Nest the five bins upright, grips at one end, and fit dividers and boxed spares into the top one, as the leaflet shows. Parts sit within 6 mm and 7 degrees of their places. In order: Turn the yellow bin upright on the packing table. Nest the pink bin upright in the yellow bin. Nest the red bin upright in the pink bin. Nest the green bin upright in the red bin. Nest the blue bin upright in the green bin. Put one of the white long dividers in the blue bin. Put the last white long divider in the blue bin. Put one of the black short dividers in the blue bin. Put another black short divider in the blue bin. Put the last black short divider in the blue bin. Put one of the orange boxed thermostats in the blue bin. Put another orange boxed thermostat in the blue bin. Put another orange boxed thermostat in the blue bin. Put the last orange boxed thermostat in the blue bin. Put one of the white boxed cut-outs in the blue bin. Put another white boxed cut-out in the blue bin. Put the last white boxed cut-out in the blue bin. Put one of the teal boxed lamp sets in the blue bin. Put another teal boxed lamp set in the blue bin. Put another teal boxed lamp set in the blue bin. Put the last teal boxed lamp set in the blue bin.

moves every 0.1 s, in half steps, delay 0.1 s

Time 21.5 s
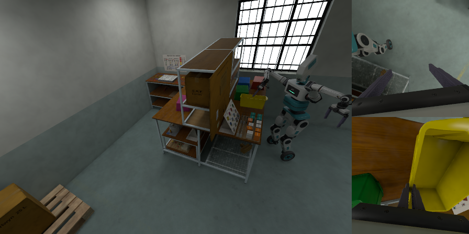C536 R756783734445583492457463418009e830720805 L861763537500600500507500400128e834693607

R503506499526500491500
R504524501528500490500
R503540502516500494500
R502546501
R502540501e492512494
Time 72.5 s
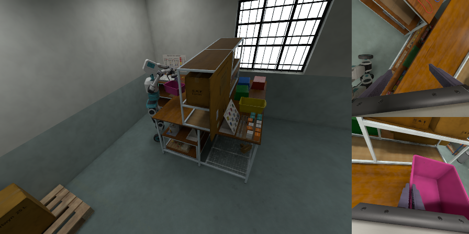C536 R485749845543572445431487429009e416690820 L459769943534594500592467523128e387677894

B475501447
L500498500 B472501441
B469502435
R497496501 B467502431
L498500499 B466502428
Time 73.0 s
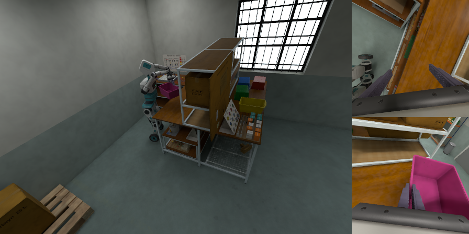C536 R465749819530572437418486445009e391690809 L460769920533594493594467503128e379677888

B464503425
B463503422
B462503420
R497498501 B462503419
B462503419
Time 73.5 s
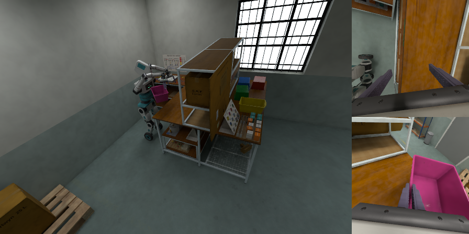C536 R428749792510572431405486472009e355690804 L454769890529594484591467475128e367677883

B462503420
B463503422
B464502424
B465502426
B467502430
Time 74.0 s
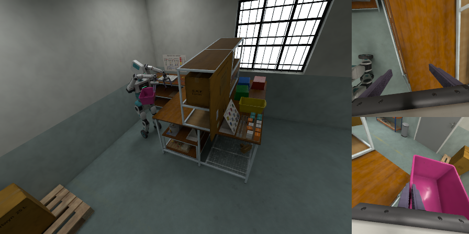C536 R383749776489572431401486502009e317690810 L438769862523594475579467448128e353677881

B469502434
B471502439
R502498501499500502500 L502500501 B473501445
B476501451
B480501457
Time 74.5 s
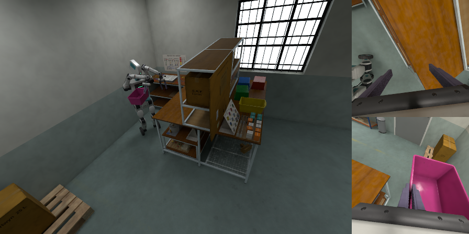C536 R345749774472571436404487527009e290690823 L419769843516594470564467430128e342677884

R502498501 B483501464
B486500471
L502500501 B490500478
B494500486
R504500501 L502500501 B498500494
